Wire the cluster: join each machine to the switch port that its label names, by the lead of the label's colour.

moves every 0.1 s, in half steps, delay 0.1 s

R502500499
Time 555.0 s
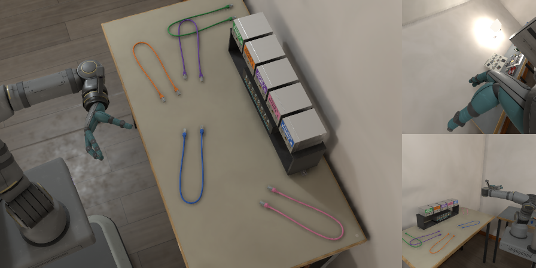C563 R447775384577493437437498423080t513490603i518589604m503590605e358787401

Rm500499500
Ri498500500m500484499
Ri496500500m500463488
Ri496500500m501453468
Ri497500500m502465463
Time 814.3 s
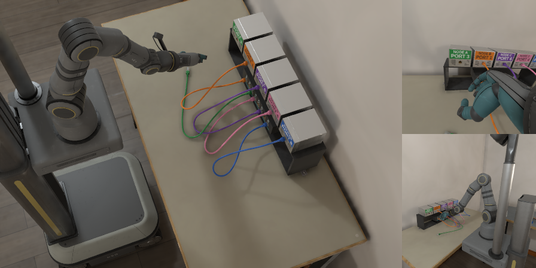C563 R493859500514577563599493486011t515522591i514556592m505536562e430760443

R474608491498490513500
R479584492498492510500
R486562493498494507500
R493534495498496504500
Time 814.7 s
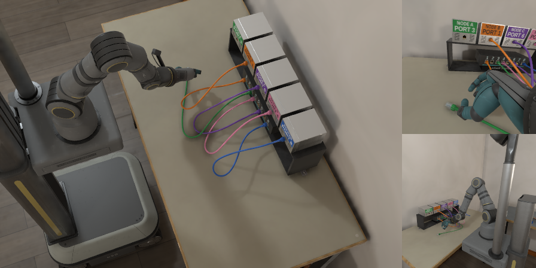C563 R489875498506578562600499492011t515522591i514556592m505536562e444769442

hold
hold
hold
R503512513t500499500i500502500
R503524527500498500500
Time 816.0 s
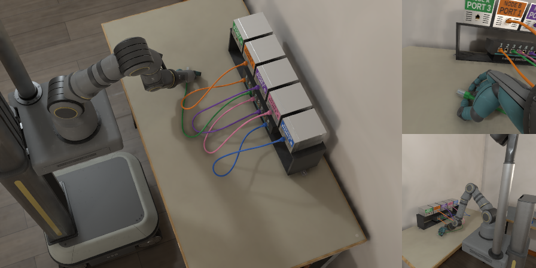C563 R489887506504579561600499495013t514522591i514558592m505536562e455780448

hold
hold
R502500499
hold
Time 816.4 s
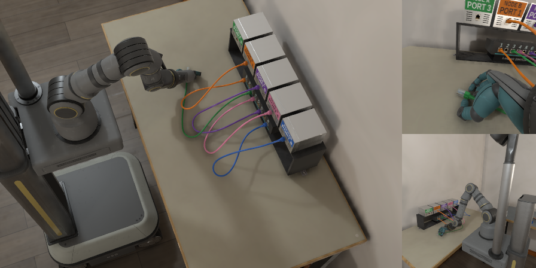C563 R489887506504579561600499495013t514522591i514558592m505536562e455780448

Rt500503500i500497500
Rt500505500i500495500
Ri500495500
Ri501495500
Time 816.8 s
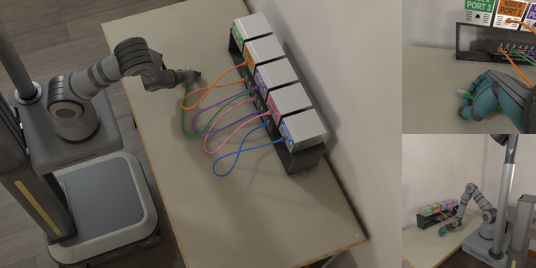C563 R489887506504579561600499495008t514525591i514555592m505536562e455780448

Ri501495500
Rt500501500i501495500
Rt500502500i500494500
Rt500499499i500499499
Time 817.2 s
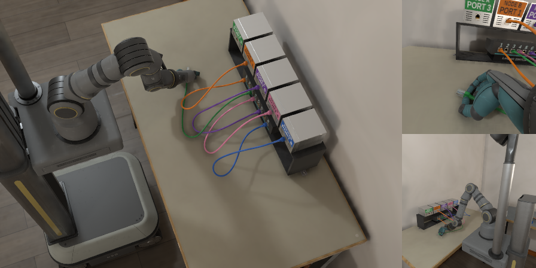C563 R489887506504579561600499495004t514527591i515550592m505536562e455780448

Rt501511494i502488493m500500499
Rt503522485i505479483m500500497
R500498500t504528479i505475476
R500494500t505528479i504475476m500500497
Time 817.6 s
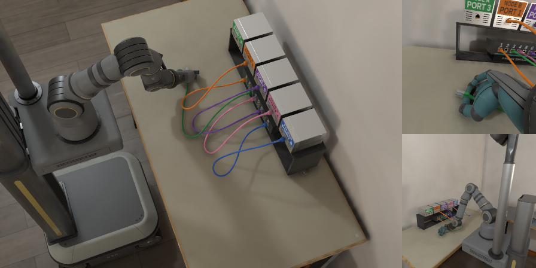C563 R489887506504579561600499495002t514527590i517548592m505536560e455780448

R500486500m500500497
R502478499i506474475
R502472499m500500497
R502478499
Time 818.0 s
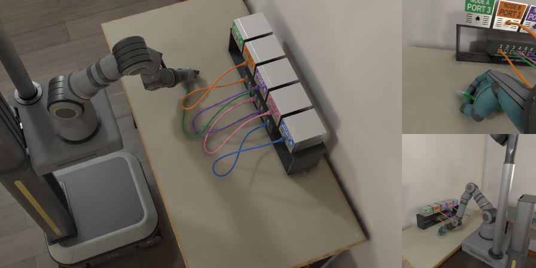C563 R489885506504579561600499495001t514528591i516549593m505536557e453777447

hold
Rt505527477m500500498
hold
hold
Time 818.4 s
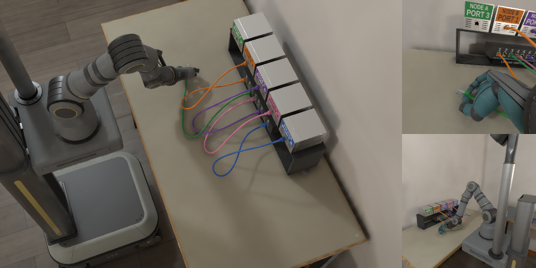C563 R489883506504579561600499495001t516528591i516548592m505536554e452776447

Rt503527477m500501499
hold
R500490500501502502500
R502474499501504502500
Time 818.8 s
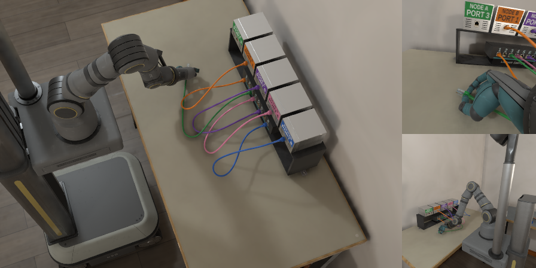C563 R489883506504579561600500495002t516528591i515549592m505537553e451776447

R503448500501508502500
R506424500502510499500
R508398501503518497500
R514380501504528499500
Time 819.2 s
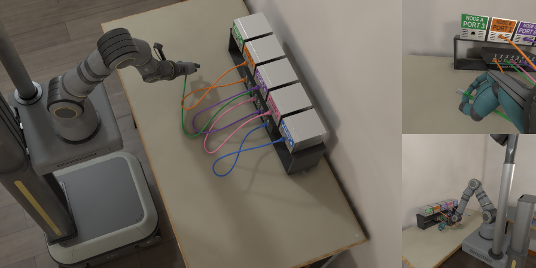C563 R490871506508578562599499488002t516528591i515549592m505537553e442767447

R524372500509544498500
R536378498512560495500
R550390499515572492500
R564404500513578491500
